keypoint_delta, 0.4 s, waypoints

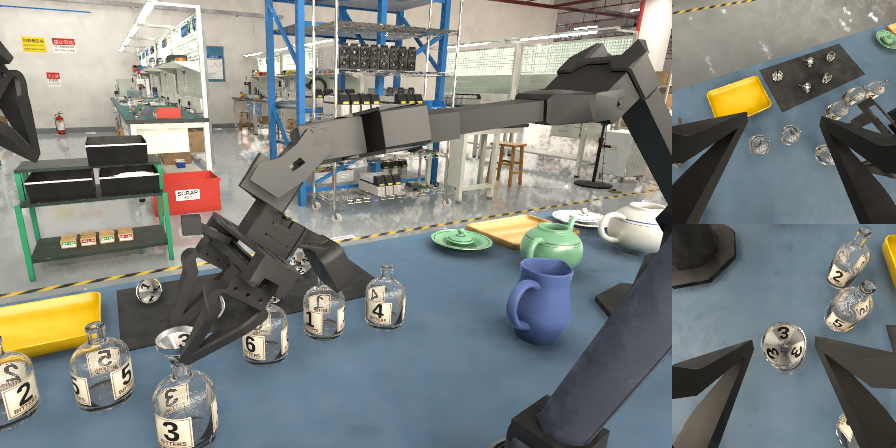R -129 213 341, -52 79 -32, -49 3 87, 56. L -284 57 360, 9 74 67, 100 -7 -6, 66. Camera 318, 0 30 95, 100 -1 0

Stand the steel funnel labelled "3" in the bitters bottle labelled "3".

R516440511499498500498498500 L500500500500500500500500500
